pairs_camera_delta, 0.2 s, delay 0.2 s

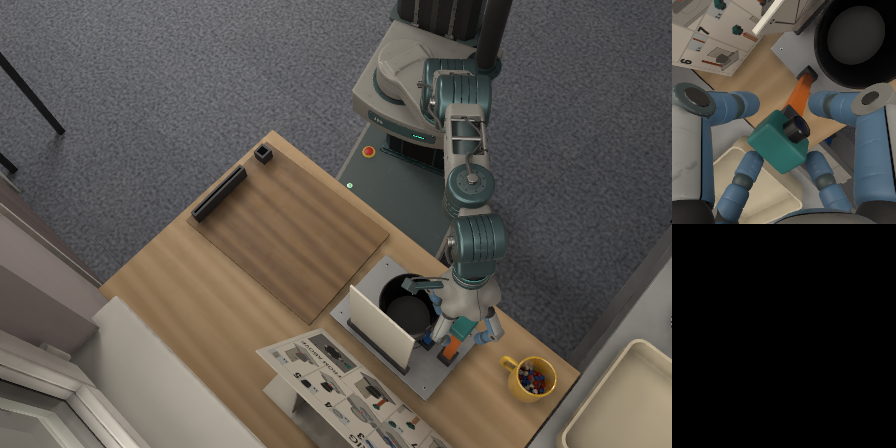R 227 179 1126, 6 61 79, 70 -60 40, 67, tips 0 -43 157, 43 0 158, 0 43 157, -43 0 157. Base. Camera 1405, -5 -41 -91

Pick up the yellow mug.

position x=+0 y=-10 z=-24 grip=-1 thumb thumb_x=+0 thumb_y=+0 thumb_z=+1 index index_x=+0 index_y=+0 index_z=+0 middle middle_x=+0 middle_y=+0 middle_z=+0 ring ring_x=+0 ring_y=+0 ring_z=+0 | base forward=+0 left=+0 turn_left=+0.0
